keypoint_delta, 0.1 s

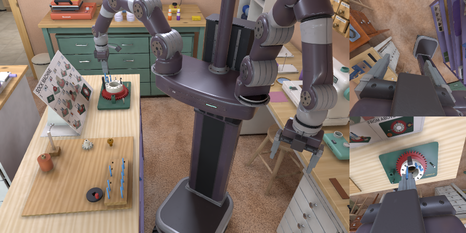R -364 737 1341, 0 100 0, -7 0 100, 4. L 359 583 546, 0 100 0, -85 0 53, 94. Base. Camera 1738, 2 62 79, 100 -3 0

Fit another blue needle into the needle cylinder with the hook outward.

R498516511499499507498499498 L500500500 B500500500
